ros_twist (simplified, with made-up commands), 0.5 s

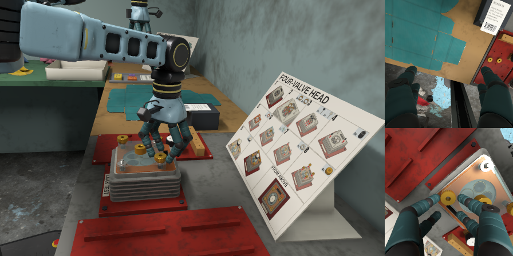R 388 -421 917, 0 0 -100, -55 83 0, 30, tips 19 -23 131, 19 23 131, -19 23 131, -19 -23 131. L 518 134 1090, 0 0 -100, 0 -100 0, 112, tips 19 66 131, 19 -66 131, -19 -66 131, -19 66 131. Base. Camera 155 -934 1213, 47 80 -38, 87 -48 7

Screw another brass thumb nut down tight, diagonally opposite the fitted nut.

right_twist: {linear: {x: 0.000, y: 0.000, z: 0.000}, angular: {x: 0.00, y: 0.00, z: 0.00}}
right_gripper: {position: 0.020}
right_thumb: {thumb_x: 0.000, thumb_y: 0.012, thumb_z: 0.000}
right_index: {index_x: 0.000, index_y: -0.010, index_z: 0.000}
right_middle: {middle_x: 0.000, middle_y: -0.011, middle_z: 0.000}
right_ring: {ring_x: 0.000, ring_y: 0.010, ring_z: 0.000}
left_twist: {linear: {x: 0.000, y: 0.000, z: 0.000}, angular: {x: 0.00, y: 0.00, z: 0.00}}
left_gripper: {position: 0.112}
left_thumb: {thumb_x: 0.000, thumb_y: 0.000, thumb_z: 0.000}
left_index: {index_x: 0.000, index_y: 0.000, index_z: 0.000}
left_middle: {middle_x: 0.000, middle_y: 0.000, middle_z: 0.000}
left_ring: {ring_x: 0.000, ring_y: 0.000, ring_z: 0.000}
cmd_vel: {linear: {x: 0.000, y: 0.000}, angular: {z: 0.000}}
